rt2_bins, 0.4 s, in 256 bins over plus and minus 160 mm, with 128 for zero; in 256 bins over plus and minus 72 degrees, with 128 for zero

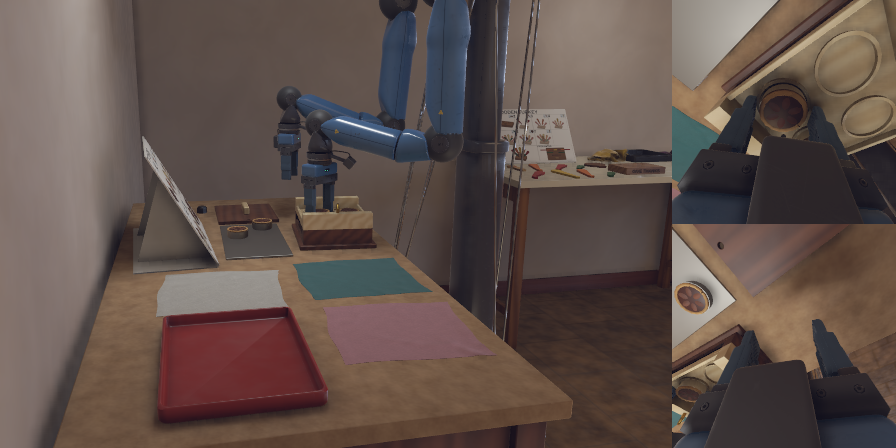R 405 -197 140, 0 0 -100, -33 -95 0, 66. L 347 78 90, 0 0 -100, -70 -71 0, 64. Base. Camera 546 1728 460, -14 -96 -24, -99 14 1

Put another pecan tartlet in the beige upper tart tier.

0 154 165 124 129 128 112 77 130 142 163 128 128 128 81 128 128 128
